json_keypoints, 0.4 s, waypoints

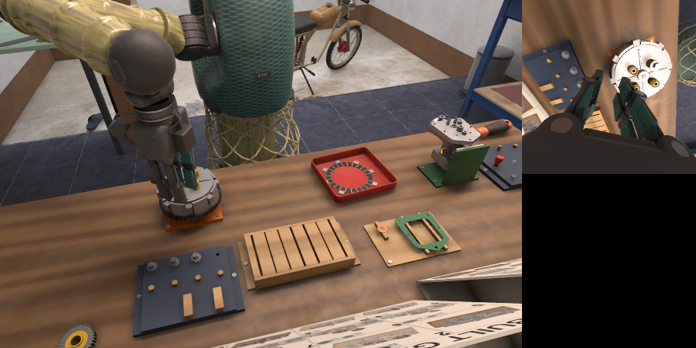R 792 -339 128, -1 0 -100, -79 61 1, 28. Base. Camera 1266 -307 529, -73 19 -65, 29 96 -4
{"arm": {"points": [793.4, -339.9, 247.6, 810.9, -354.1, 127.3, 772.9, -324.7, 127.9]}, "base": [0.0, 0.0, 0.000]}

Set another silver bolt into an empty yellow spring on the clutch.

{"arm": {"points": [826.3, -339.2, 241.8, 849.3, -335.1, 121.7, 801.8, -342.2, 121.9]}}
